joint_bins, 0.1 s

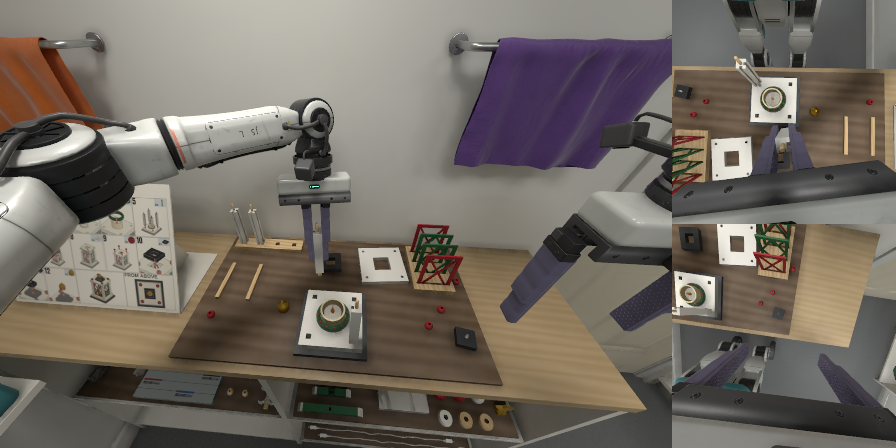R joints 114 67 -89 126 -68 103 -119, 333 -275 1097, 0 0 -100, 0 -100 0, 128. L joints 97 14 -96 65 -69 97 61, 493 69 1007, -26 -4 -97, -17 98 0, 18. Torso joints 398. Base. Head 4 40. Camera 155 6 1376, 76 6 -64, 8 -100 0

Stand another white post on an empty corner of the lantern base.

128 128 128 128 128 128 128 255 129 131 128 138 130 117 167 0 128 128 128 128 128 128
